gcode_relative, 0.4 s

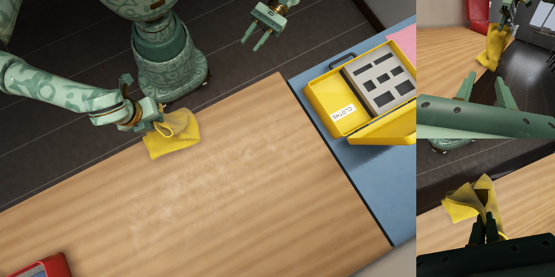R 554 -201 200, 5 34 -94, 18 92 34, 5. L 469 182 167, 34 -91 -25, -94 -35 0, 39. Base. Camera 797 -168 874, -17 10 -98, 51 86 -1

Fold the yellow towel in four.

T1 G91 G1 X4.4 Y31.8 Z23.3 A-6.1 B1.2 C1.2 S2.8
